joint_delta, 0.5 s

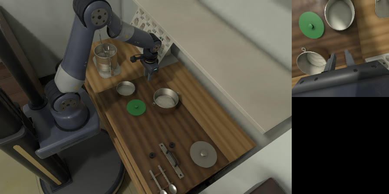R joints -3 34 92 1 53 3, 492 29 117, 0 1 -100, 1 100 1, 30. Torso joints 453. Base. Camera 69 -564 907, 35 48 -80, 86 -51 7

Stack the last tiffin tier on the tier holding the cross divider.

R597554436497505396500 B500500500
